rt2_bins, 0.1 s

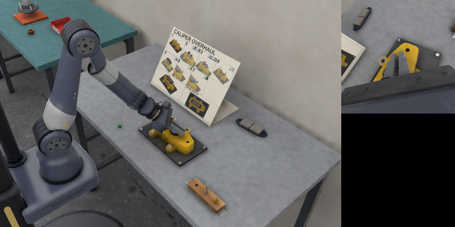R 493 -185 83, 53 -56 -64, -73 -68 -2, 6. Base. Camera -194 -954 1043, 49 59 -64, 77 -63 0

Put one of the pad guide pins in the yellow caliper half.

0 128 129 128 128 128 127 215 128 128 128
